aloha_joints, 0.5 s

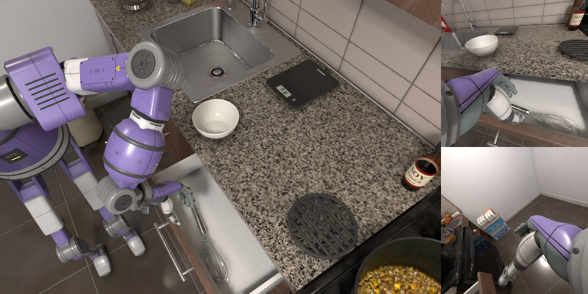R joints 125 45 -73 135 -120 91 -23, 476 -43 1186, 44 69 -57, 70 -66 -27, 96, tips 15 -12 123, 21 106 124, 4 106 125, -13 107 122. L joints -34 134 31 126 -106 86 25, 415 337 929, 41 14 -90, 51 -86 10, 45, tips 15 -17 124, 21 -77 125, 4 -77 125, -13 -77 121. Torso joints 437. Camera 780 269 1719, -51 28 -81, 53 85 -4
[-0.586, 2.344, 0.537, 2.191, -1.854, 1.498, 0.442, 0.47, 0.015, -0.017, 0.124, 0.021, -0.077, 0.125, 0.004, -0.077, 0.125, -0.013, -0.077, 0.121, 2.174, 0.789, -1.282, 2.363, -2.089, 1.582, -0.406, 1.00, 0.015, -0.012, 0.123, 0.021, 0.106, 0.124, 0.004, 0.106, 0.125, -0.013, 0.107, 0.122, 0.437]

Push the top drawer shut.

[-0.715, 2.393, 0.779, 2.176, -1.659, 1.518, 0.823, 0.48, 0.015, -0.017, 0.124, 0.021, -0.077, 0.125, 0.004, -0.077, 0.125, -0.013, -0.077, 0.121, 2.185, 0.788, -1.273, 2.361, -2.078, 1.587, -0.409, 1.00, 0.015, -0.012, 0.123, 0.021, 0.106, 0.124, 0.004, 0.106, 0.125, -0.013, 0.107, 0.122, 0.434]
